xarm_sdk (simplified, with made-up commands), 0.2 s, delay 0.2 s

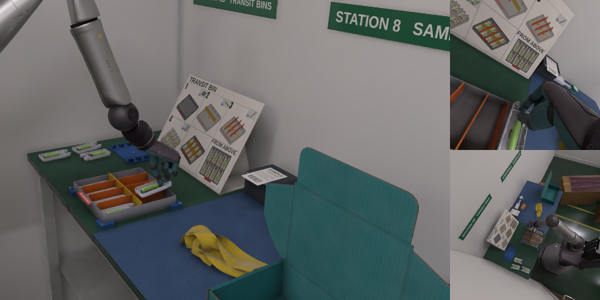R 556 -84 75, 0 1 -100, 99 -16 0, 0, tips 15 38 124, 17 51 125, 6 44 64, -10 42 57, -22 41 52. Base. Camera -36 -1140 651, 56 74 -37, 81 -59 5
arm.set_servo_cartesian([556.1, -84.3, 74.7, 179.9, -0.7, 80.8])
arm.set_gripper_position(0)
arm.move_thumb(15.4, 37.6, 124.3)
arm.move_index(17.2, 50.8, 125.2)
arm.move_middle(6.4, 44.4, 64.3)
arm.move_ring(-10.5, 42.3, 57.1)
arm.move_little(-21.9, 41.5, 52.0)
base.move(0.0, 0.0, 0.0)

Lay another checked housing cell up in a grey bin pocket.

arm.set_servo_cartesian([557.0, -85.0, 69.7, 179.9, -0.7, 80.8])
arm.set_gripper_position(5)
arm.move_thumb(16.1, 44.3, 122.1)
arm.move_index(18.1, 44.5, 122.9)
arm.move_middle(6.4, 44.5, 64.3)
arm.move_ring(-10.7, 42.5, 56.9)
arm.move_little(-21.2, 40.6, 52.6)
